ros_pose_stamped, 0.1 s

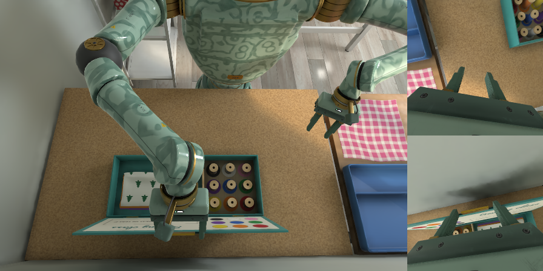R 709 -182 269, 54 -1 -84, 0 -100 1, 79. L 410 243 143, 34 -17 -93, -43 -90 1, 48. Base. Camera 706 -149 842, -37 3 -93, 1 100 3
right_pose: {position: {x: 0.7087, y: -0.1823, z: 0.2688}, orientation: {x: 0.960, y: -0.001, z: 0.279, w: 0.005}}
right_gripper: {position: 0.0789}
left_pose: {position: {x: 0.4104, y: 0.2426, z: 0.1435}, orientation: {x: 0.957, y: -0.215, z: 0.188, w: 0.046}}
left_gripper: {position: 0.0483}
base: {forward: 0.0000, left: 0.0000, turn_left: 0.000}

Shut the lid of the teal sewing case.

right_pose: {position: {x: 0.7093, y: -0.1822, z: 0.2662}, orientation: {x: 0.960, y: -0.001, z: 0.279, w: 0.005}}
right_gripper: {position: 0.0700}
left_pose: {position: {x: 0.4110, y: 0.2426, z: 0.1431}, orientation: {x: 0.957, y: -0.215, z: 0.188, w: 0.046}}
base: {forward: 0.0002, left: 0.0001, turn_left: 0.000}
